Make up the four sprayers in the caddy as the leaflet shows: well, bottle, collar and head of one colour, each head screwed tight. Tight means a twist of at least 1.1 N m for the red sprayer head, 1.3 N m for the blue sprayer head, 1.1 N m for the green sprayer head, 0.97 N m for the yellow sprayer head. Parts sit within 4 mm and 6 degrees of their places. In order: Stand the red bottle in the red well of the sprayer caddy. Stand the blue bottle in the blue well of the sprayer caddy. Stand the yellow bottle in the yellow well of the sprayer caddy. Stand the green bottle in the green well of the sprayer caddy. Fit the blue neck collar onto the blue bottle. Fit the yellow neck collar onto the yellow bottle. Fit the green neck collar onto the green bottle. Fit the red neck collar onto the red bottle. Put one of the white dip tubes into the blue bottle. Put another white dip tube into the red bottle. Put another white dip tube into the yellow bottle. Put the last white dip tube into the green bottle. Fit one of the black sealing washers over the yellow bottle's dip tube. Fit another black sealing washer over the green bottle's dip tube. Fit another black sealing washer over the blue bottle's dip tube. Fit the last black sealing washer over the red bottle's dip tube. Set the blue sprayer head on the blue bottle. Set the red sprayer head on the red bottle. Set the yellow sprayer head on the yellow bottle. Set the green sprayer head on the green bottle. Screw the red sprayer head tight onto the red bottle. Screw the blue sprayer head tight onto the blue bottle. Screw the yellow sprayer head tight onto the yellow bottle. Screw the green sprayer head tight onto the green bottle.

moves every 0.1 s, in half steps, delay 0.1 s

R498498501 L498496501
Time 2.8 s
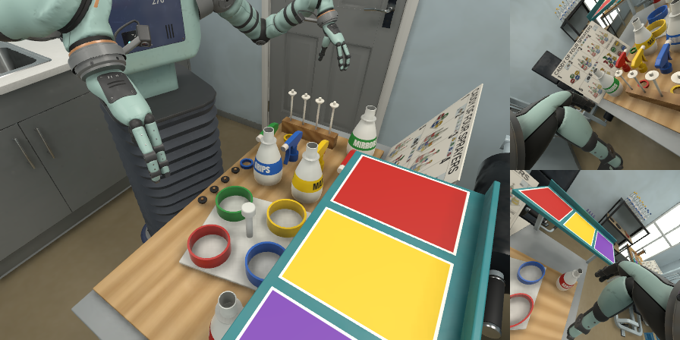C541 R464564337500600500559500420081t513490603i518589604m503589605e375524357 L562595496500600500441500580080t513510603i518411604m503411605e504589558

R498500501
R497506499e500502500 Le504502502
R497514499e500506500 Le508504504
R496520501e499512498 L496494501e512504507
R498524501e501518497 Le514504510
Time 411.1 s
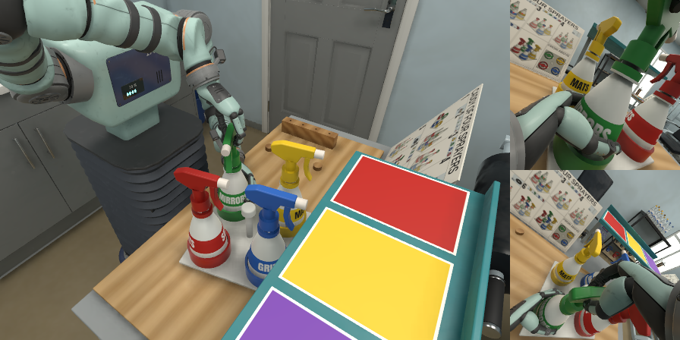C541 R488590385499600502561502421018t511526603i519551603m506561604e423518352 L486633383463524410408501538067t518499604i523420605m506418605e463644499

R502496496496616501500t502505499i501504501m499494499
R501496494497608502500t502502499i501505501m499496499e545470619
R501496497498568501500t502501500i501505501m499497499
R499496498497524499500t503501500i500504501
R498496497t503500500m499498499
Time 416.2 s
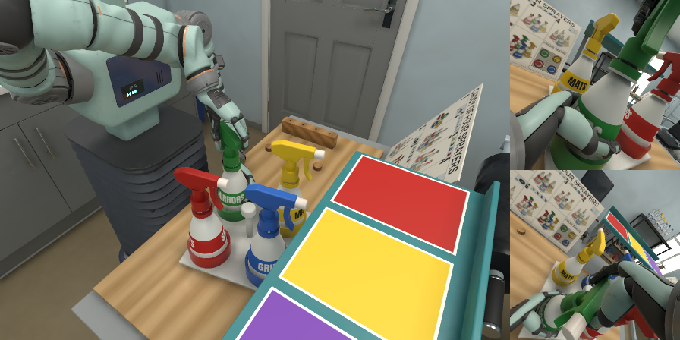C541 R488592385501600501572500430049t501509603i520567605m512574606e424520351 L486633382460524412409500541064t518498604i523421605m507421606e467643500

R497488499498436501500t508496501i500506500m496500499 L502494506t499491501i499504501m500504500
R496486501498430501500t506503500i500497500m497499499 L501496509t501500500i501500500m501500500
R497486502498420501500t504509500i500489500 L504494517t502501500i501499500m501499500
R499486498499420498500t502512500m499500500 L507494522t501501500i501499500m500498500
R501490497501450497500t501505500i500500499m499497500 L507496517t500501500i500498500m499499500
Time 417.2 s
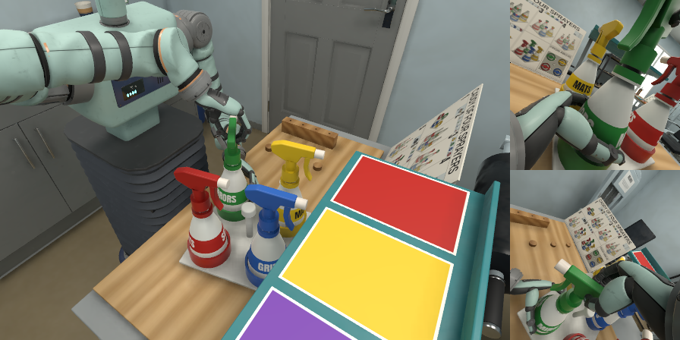C541 R488590384499600501598501479012t515533601i519556604m505558603e412530338 L487632384464524410407500538080t516510603i522410604m506411606e463644501

R501498502497596499500t499504499i499497499m500497500 Lt499498501i499501500
R501498502497596499500t499493502i500502501m500498501
R501496502497598499500t500492502
R501494502497578499500t500488502i501504501
R499496503498538501500t501492501
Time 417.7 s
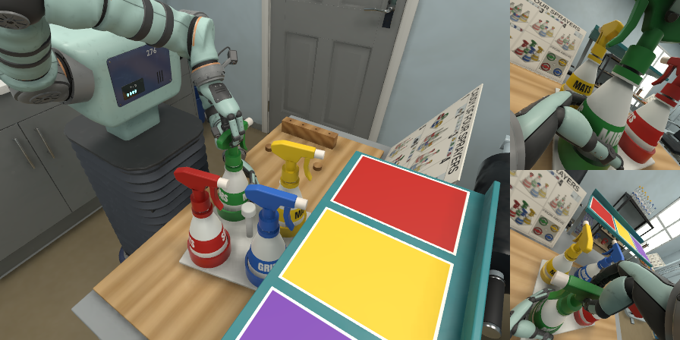C541 R488590384500600501543501410022t512524604i520557605m505559605e428513360 L487632385464524410407500538080t513511603i520411604m506410605e463644501

hold
Rt500501500
R497498499500500500500
R497496499500508500500 L498498501500496500500
R497496499499530498500 L497496502500480500500
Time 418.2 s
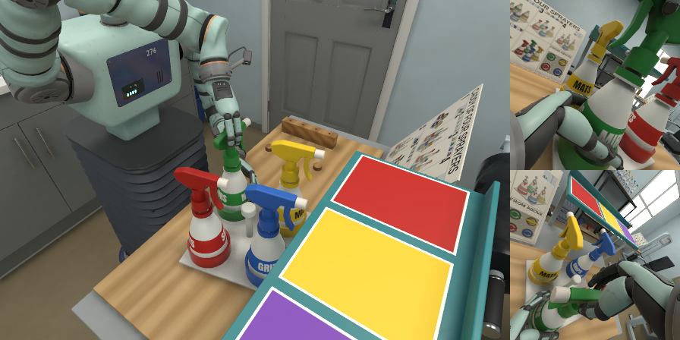C541 R488589385500600501527501404029t513518605i520559605m505559605e430511366 L487632384464524410407500538080t513511603i520411604m506410605e463644501

R497496499499550498500 L494498502500466500500
R494496499500556500500e520480566 L492498503500462500500e386496463
R495496496500554500500t500501500 L494496502500466500500e416490472
R499496498498548501500e517488561 L496496501499480498500
R500498500498520501500t500497500i500504500m500504500e506486549 Lt500495501i500508501m500504500
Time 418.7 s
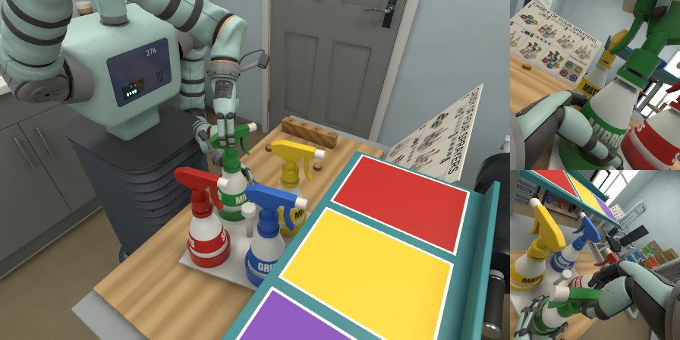C541 R488589384500600501485501401028t513519605i520559605m505559605e434507379 L487632385489524404401500512080t513511603i520411604m506410605e440644494

R497496502500460500500t500490500i500510500m500510500 Lt500490501i500509501m500510500
R492496503500422500500t500486500i500514500m500514500 Lt500487501i500508501m500512500
R491496501499446498500 Lt500498501i500502501m500499500
Lt500493503i499505501m500501500
Lt500488505i499508502m500505501
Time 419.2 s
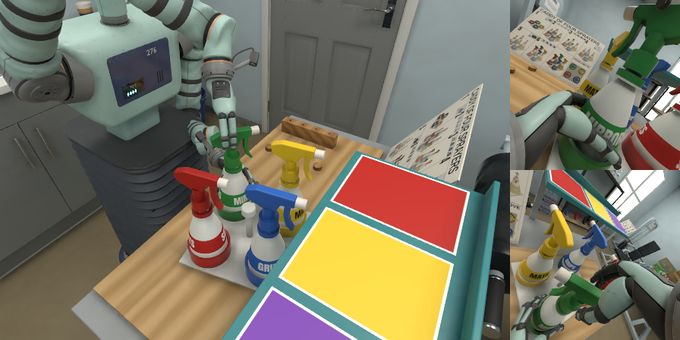C541 R487589384500600500512500401051t512508605i520571605m505571605e430504377 L487632385491524403400500509080t513509602i521416605m505414605e437643493

Lt500488503i499509502m500507501
R499498503
Lt500490502i499509501m500506500
hold
hold
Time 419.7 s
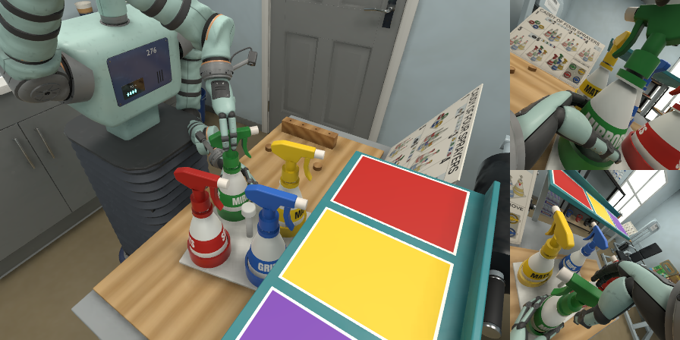C541 R487589384500600500512500401056t513505605i520573605m505573605e430504377 L487632385491524403400500509075t513505605i520419606m505416606e437643493

hold
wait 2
R497498502
hold
hold
R498496501 L500498500500520500500e584512528
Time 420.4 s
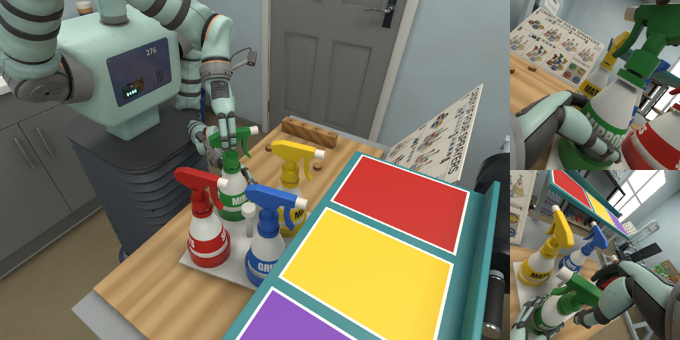C541 R487589384500600500512500401056t513505605i520573605m505573605e430504377 L487632385491524403400500509074t513505605i520419606m505416606e438643493

L503498501500538500500e656512550
L506498501501546502500t499490502i500508501
L506498501501546502500
L503498501500546500500
L502498499500548500500
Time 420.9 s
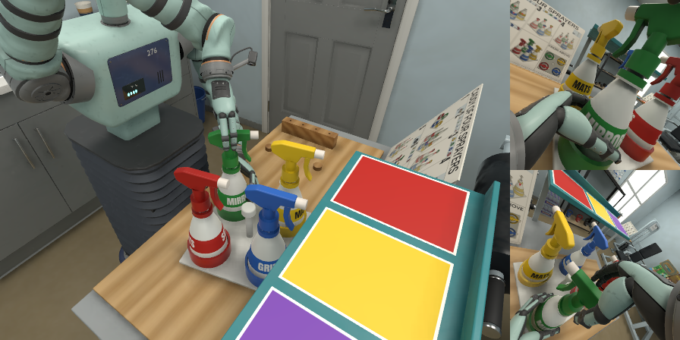C541 R487589384500600500512500401056t513505605i520573605m505573605e430504377 L487632385458524413410500543074t513505605i521419605m506416605e471642503

L502496499500548500500
L503498501500544500500
L504498502500526500500
Lt499493502i499507501m500505501
Lt499498500i500502500m500501500
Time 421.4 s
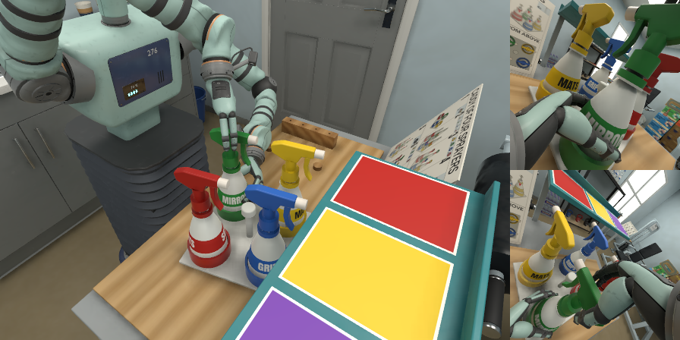C541 R487589384500600500512500401056t513505605i520573605m505573605e430504377 L488632385432524431429500570074t513504605i521419605m506416605e507621505

Lt500501500i500499500m500499500
Lt500501500i500498500m500498500
Lt500502500i500497500m500497500
Lt500502500i500497500m500497500
Li500497500m500497500
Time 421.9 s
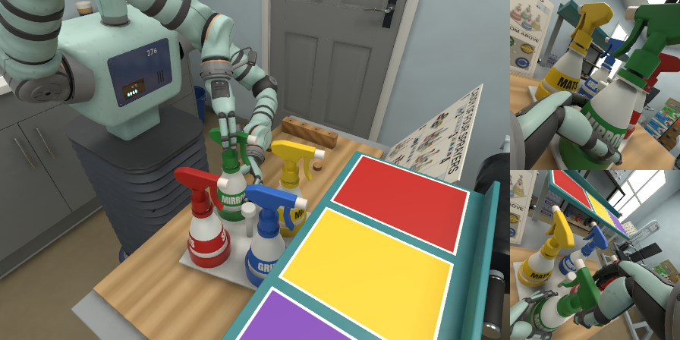C541 R487589384500600500512500401056t513505605i520573605m505573605e429504377 L487632385431524431429500571079t513506605i521416605m506413606e507621505

hold
hold
Lm500499500
hold
hold
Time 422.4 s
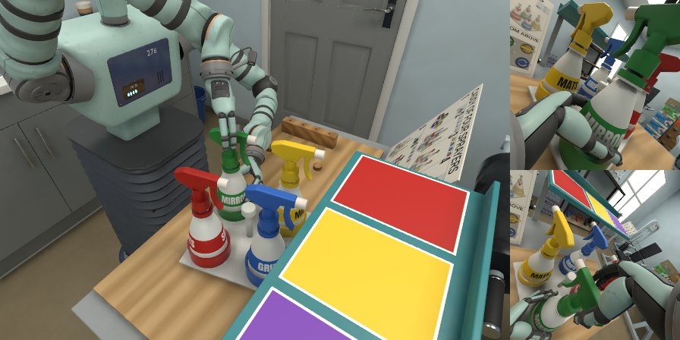C541 R487589384500600500512500401056t513505605i520573605m505573605e429504377 L487632385431524431429500571080t513507604i521413605m506411606e507621505

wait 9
L499498498
hold
Li500498499
L496496501t500502500i499498499
hold
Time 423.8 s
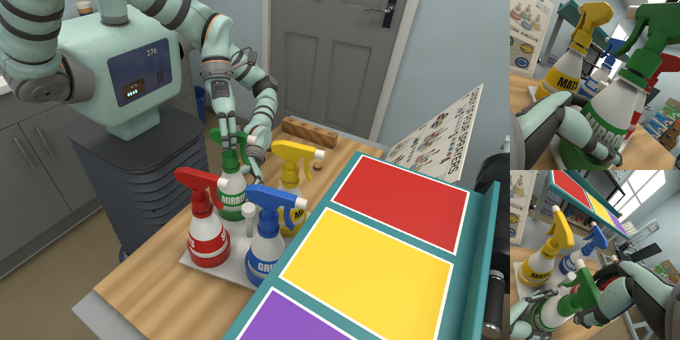C541 R487589384500600500512500401056t513505605i520573605m505573605e430504377 L487632385431524431429500571080t513508604i521413605m506411606e507620504

hold
R497476499 L512494514i500496499
R496452498500498500500 L529488529
R490432492500492500500 L543482546
R480422480500482500500 L556476559t499501500
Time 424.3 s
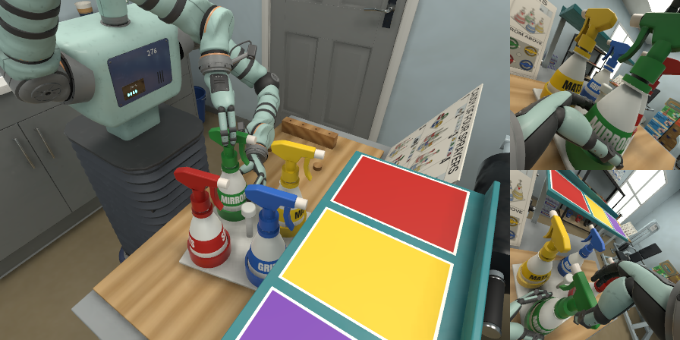C541 R487584384500600500513500401056t513505605i520573605m505573605e427502377 L491631388431524431429500571080t513510604i520413605m506411606e510617508

R458444456500470500500 L561468563i500499500
R440476432500462500500 L560462561
R434494422500458500500 L553458551
R434498422500458500500 L544454545
R435498423498458501500 L534458537
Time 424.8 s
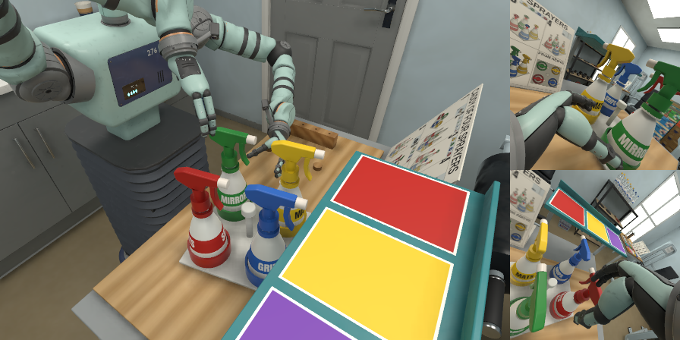C541 R476573370501600500541500409056t513505605i520573605m505573605e403503358 L507622404432524431429500571080t512511603i520411604m506410606e521594521

R435498423498460501500 L525468527
R435498423500460500500 L510482515
R435498423501458502500 L501492504
R435498423499458503500
R436498425498458501500
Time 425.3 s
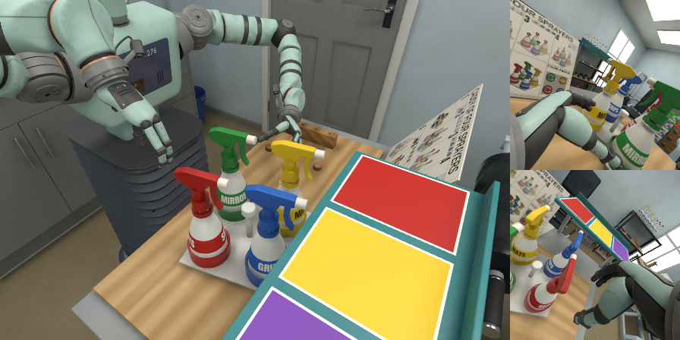C541 R458573349501600501574500433056t513505605i520573605m505573605e369525339 L513616411431524431429500571080t512511603i520411604m506410606e523581525

R439496430498460501500
R444496437498464501500
R455498451498472501500
R470498465498480501500
R483496482498488501500
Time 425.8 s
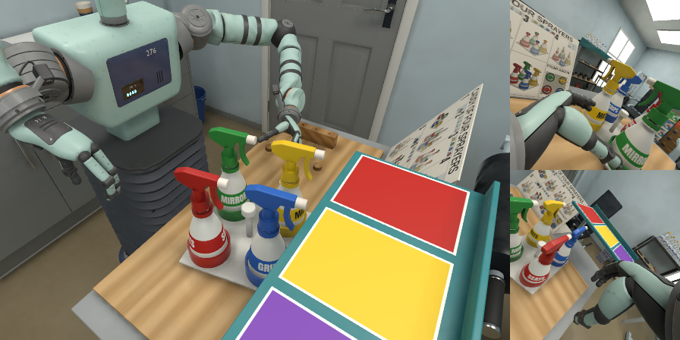C541 R442573330501600500593500462056t513505605i520573605m505573605e348543340 L513616410431524431429500571080t512511603i520411604m506410606e523581525

R495496496
hold
hold
hold
hold
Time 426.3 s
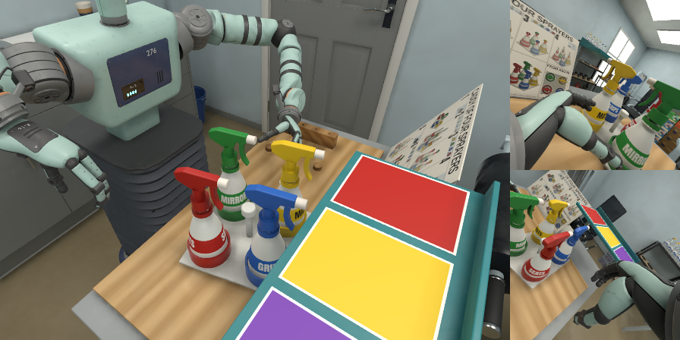C541 R441573327500600500594500467056t513505605i520573605m505573605e346545341 L513616410431524431429500571080t512511603i520411604m506410606e523581525

L478508493500492500500
L455522487500484500500
L437532484500474500500e390706515
L429538480500464500500e339724492
L431540469499456498500e307698455
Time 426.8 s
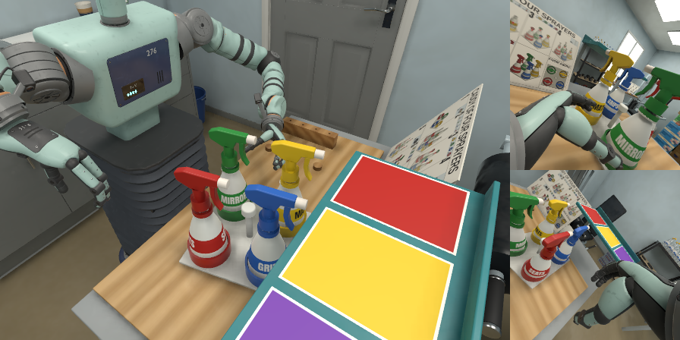C541 R441573327500600500594500467056t513505605i520573605m505573605e346545341 L502622406441525423420499560080t512510603i520411604m506410606e511608528

L433536453499456498500
L446526440500470500500
L459518431
L470512441
L480508458
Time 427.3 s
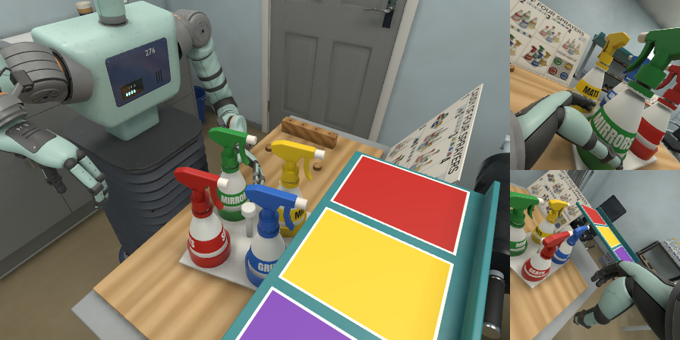C541 R440573327500600500594500467056t513505605i520573605m505573605e347544341 L489631391463525411408500538080t512510603i520411604m506410606e471642510

L485502474e490504471
L489500483e502502482
Le503500491
L499496498t500496501i500505501m500502500
Lt500491501i500510501m500508500
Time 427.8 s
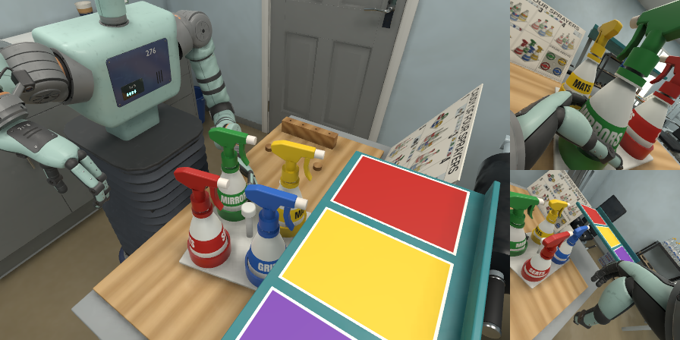C541 R440573327500600500594500467056t513505605i520573605m505573605e347544341 L486632385463525411408500538080t512510603i520411604m506410606e468643503

Lt500487501i500513501m500512500
Lt500499501i500500501m500511500
Lt501495503i500501501m499500500
Lt500490504i499505501m500502500
Lt500487503i499511501m500503500
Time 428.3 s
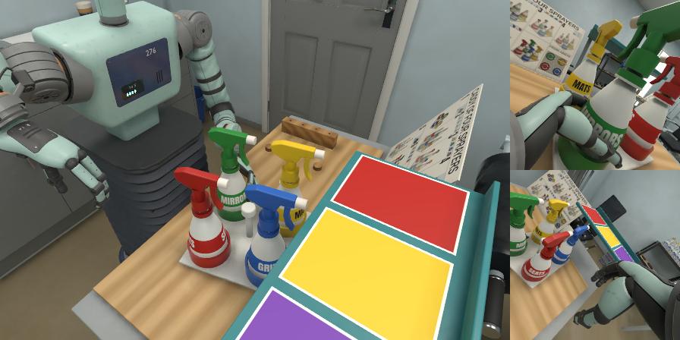C541 R441573327500600500594500467056t513505605i520573605m505573605e347544341 L487632385463525411408500538080t513508604i520413605m505415605e468643503

Lm500505500
Li499509501
Lm500506501
Lt499493501
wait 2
L501498502
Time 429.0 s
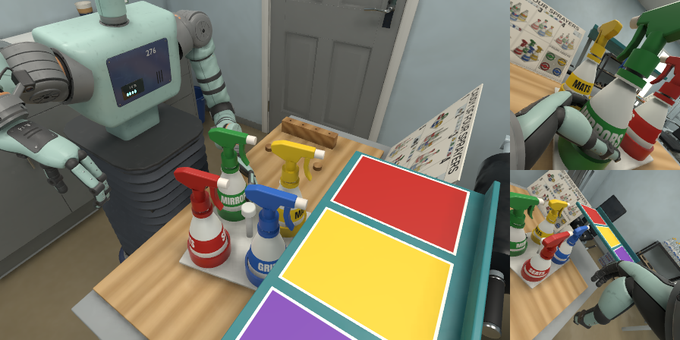C541 R441573327500600500594500467056t513505605i520573605m505573605e347544341 L486632385463525411408500538073t513503605i520418606m505416606e468643503

L504498502
hold
L502498503t498494501i500503500m500503500
Lt500498500i500501500m500501500
Lt500501500i500499500m500499500
Li500498500m500498500
Lt500501500i500498500m500497500
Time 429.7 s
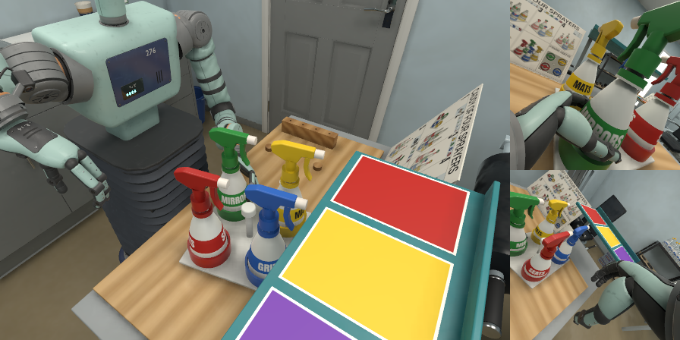C541 R440573327500600500594500467056t513505605i520573605m505573605e347544341 L487632385463525411408500538076t514506605i520418606m505416606e469643503

Lt500501499m500497500
Lt500502499i499498500m500497500
Li499498500
Li500498500
hold
hold
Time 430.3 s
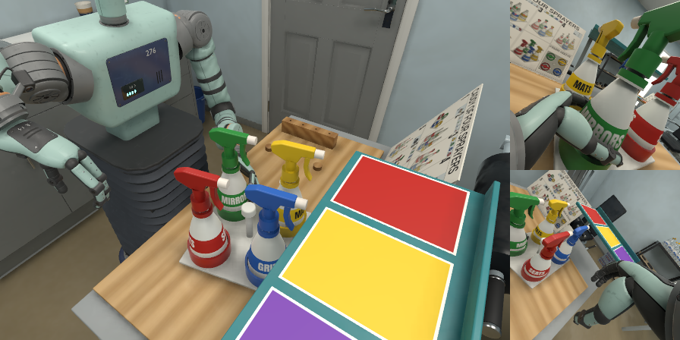C541 R441573327500600500594500467056t513505605i520573605m505573605e347544341 L487632385463525411408500538080t514508604i520413605m506412606e469643503

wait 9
L501498504
hold
hold
L499496503i500499500m500499500
Lt499501500i500498499
hold
Lt499501500
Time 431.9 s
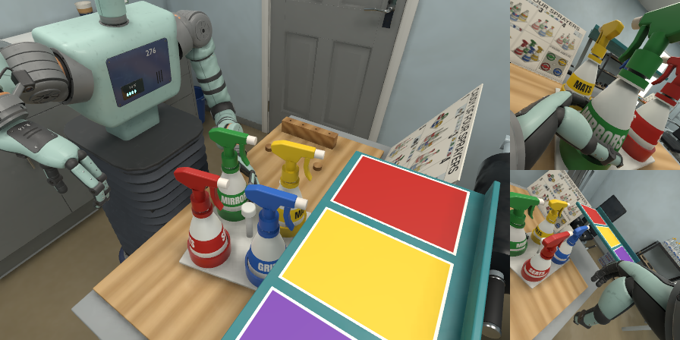C541 R440573327500600500594500467056t513505605i520573605m505573605e347544341 L487632385463525411408500538080t513509604i520414605m506412606e469643503

hold
Li500496499
hold
L497498499
L496498498t500495501i500505500m500504499
Lt500489501i500512501m500510499
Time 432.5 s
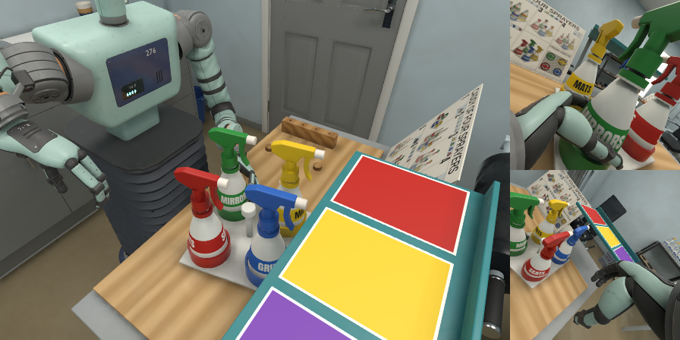C541 R440573327500600500594500467056t513505605i520573605m505573605e347544341 L487632385463525411408500538080t513510603i520412605m506412606e469643503

L499496503500498500500t500493501i500510501m500511500
L499496503t500497500i500498499m500499500
Lt500493502i500495500m500499501
Lt500487503i500498501m500501501
Li500504501m500505500
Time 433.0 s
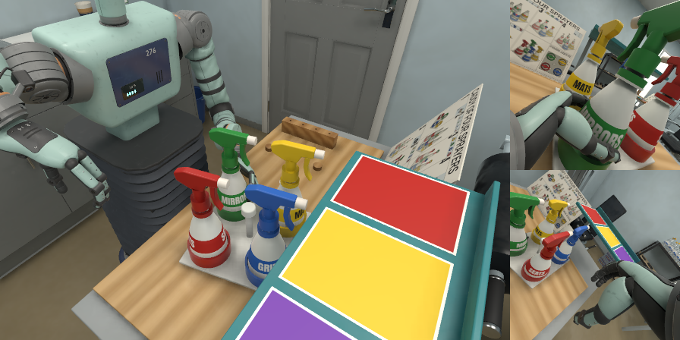C541 R440573327500600500594500467056t513505605i520573605m505573605e347544341 L487632384463525410407500538076t513503605i520414605m505416606e468643502

Lt500490501i499508502m500507500
hold
L501496502t500488501m500505500
L504496502i499506501
hold
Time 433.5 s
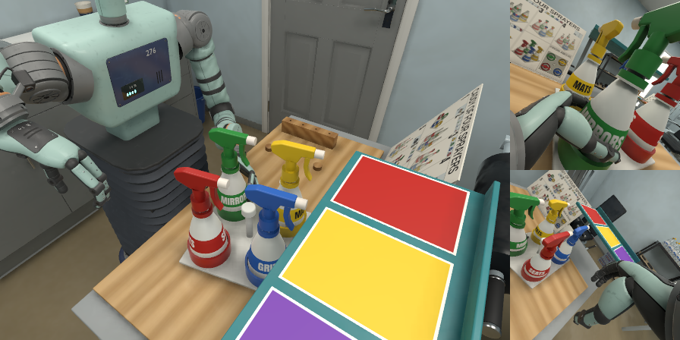C541 R441573327500600500594500467056t513505605i520573605m505573605e347544341 L487632384463525410407500538075t512505605i520416606m505418606e468643502

L502498503
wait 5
Lt500493501i500502500m500501500
Lt499500500i500499500m500500501
Lt500501500m500499500
Lt500501500i500498499m500498500
Lt500501500m500497500
Lt500502500m500497500
Lt500503500m500496500
L499498503
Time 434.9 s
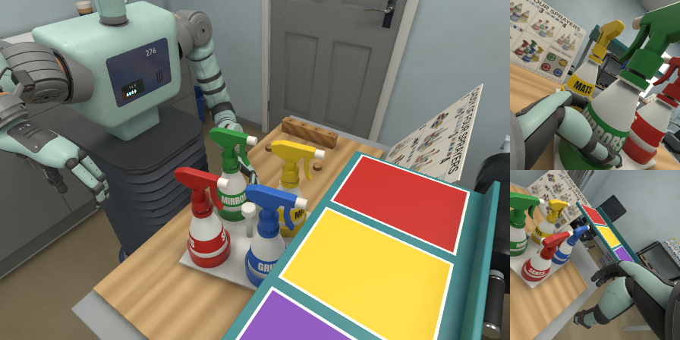C541 R441573327500600500594500467056t513505605i520573605m505573605e347544341 L488632385463525410407500538080t512509604i520416606m505416606e469643502

Li500497499
hold
Li500496499
hold
Li500498499
Lt500499500
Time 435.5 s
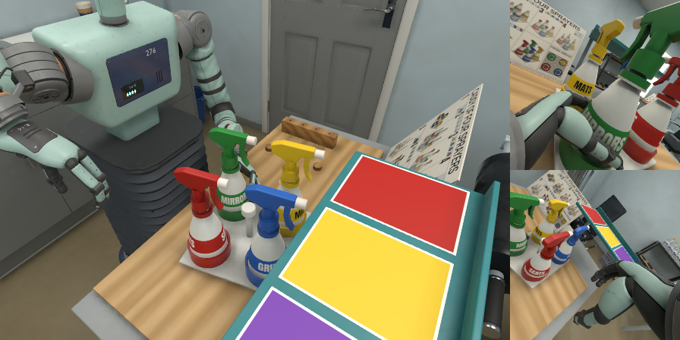C541 R440573327500600500594500467056t513505605i520573605m505573605e347544341 L488632385463525410407500538080t513511603i520414605m505413606e469643502

Li500501500
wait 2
Lt500501500i500499500m500498500
Li500498500
Li500497499m500498499
hold
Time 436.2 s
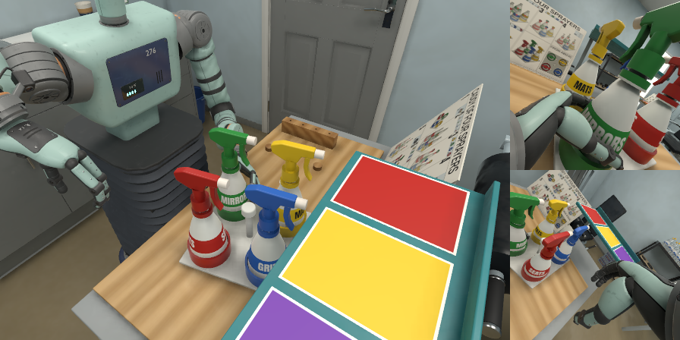C541 R440573327500600500594500467056t513505605i520573605m505573605e347544341 L488632385463525410407500538080t513511603i520413605m505411606e469643502

L499496506
L502496511
L507494517e516496516
L509490528
L515488541
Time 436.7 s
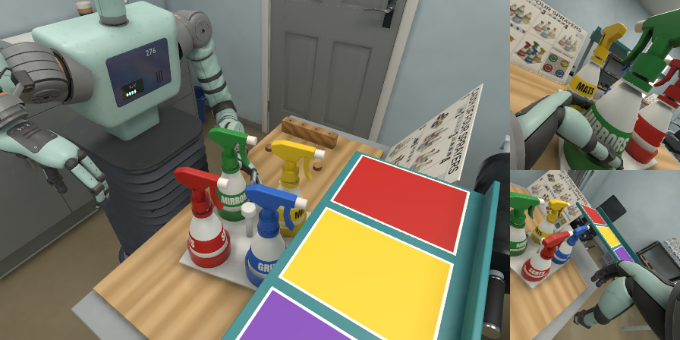C541 R440573327500600500594500467056t513505605i520573605m505573605e347544341 L489631387464525410407500538080t513511603i520414605m505411605e470642504

L524484561
L528476575
L531468580
L531462580
L529456572e540456572
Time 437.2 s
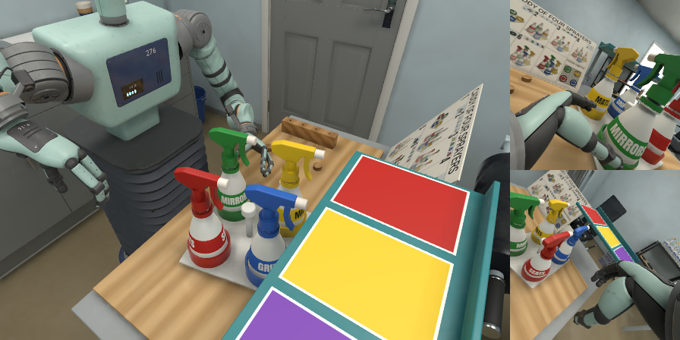C541 R440573327500600500594500467056t513505605i520573605m505573605e347544341 L496625405464525410407500537080t513511603i520414605m505411605e476638521

L525456560
L518462546
L512470533
hold
L501494504
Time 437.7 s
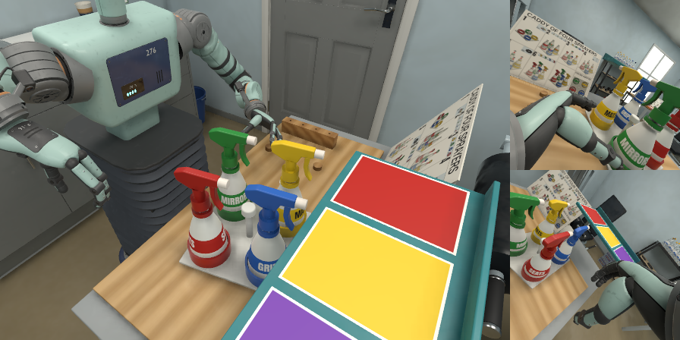C541 R441573327500600500594500467056t513505605i520573605m505573605e347544341 L502616418463525410407500538080t513511603i520414605m505411605e484628536

hold
hold
hold
hold
hold
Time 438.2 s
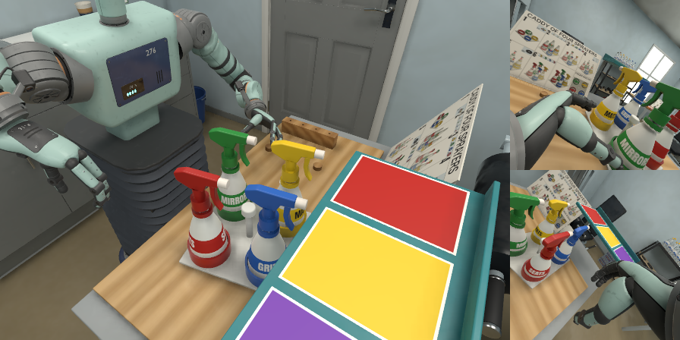C541 R441573327500600500594500467056t513505605i520573605m505573605e347544341 L502616418463525410407500538080t513511603i520414605m505411605e484627536

hold
hold
hold
hold
hold
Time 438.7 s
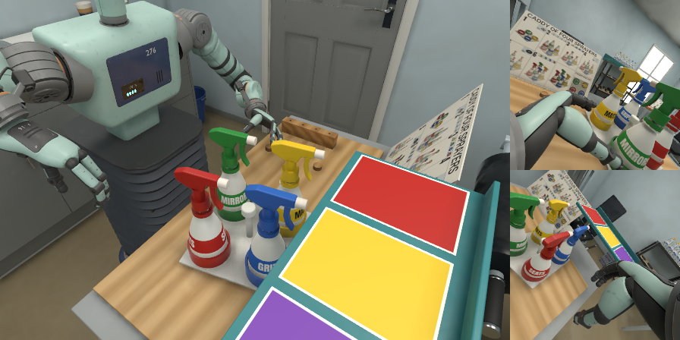C541 R441573327500600500594500467056t513505605i520573605m505573605e347544341 L502616418463525410407500538080t513511603i520414605m505411605e484627536

done
